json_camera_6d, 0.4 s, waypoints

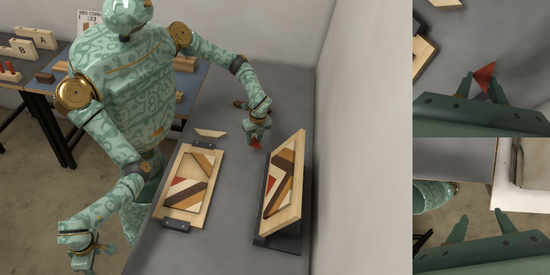R -344 384 973, -1 68 73, 5 73 -68, 60. L 204 13 1360, 0 70 71, 95 -22 22, 38. Base. Camera 1063, 0 -69 -72
{"right": {"position": [-0.344, 0.384, 0.973], "rotation": [0.999, -0.023, 0.042, 0.045, 0.728, -0.684], "gripper": 0.060}, "left": {"position": [0.204, 0.013, 1.360], "rotation": [-0.315, -0.679, 0.664, 0.949, -0.224, 0.222], "gripper": 0.038}, "base": [0.000, 0.000, 0.000]}

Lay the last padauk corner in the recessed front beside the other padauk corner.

{"right": {"position": [-0.344, 0.385, 0.973], "rotation": [0.999, -0.023, 0.042, 0.046, 0.729, -0.683], "gripper": 0.060}, "left": {"position": [0.069, 0.054, 1.313], "rotation": [-0.406, -0.654, 0.638, 0.914, -0.287, 0.288], "gripper": 0.032}, "base": [0.000, 0.000, -0.001]}
